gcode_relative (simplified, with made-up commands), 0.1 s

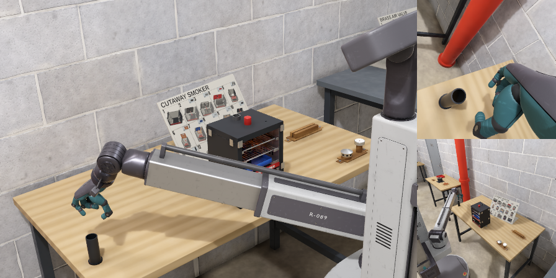R 651 568 129, 0 -12 -99, 87 48 -6, 33, tips 15 12 111, 15 84 112, 6 36 87, -9 31 78, -18 32 70. Base. Camera -634 1067 959, 74 -53 -41, -60 -80 -6

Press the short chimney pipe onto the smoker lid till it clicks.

G91 G1 X-4.1 Y8.6 Z-6.9 A-0.2 B-0.5 C0.4 S32.9
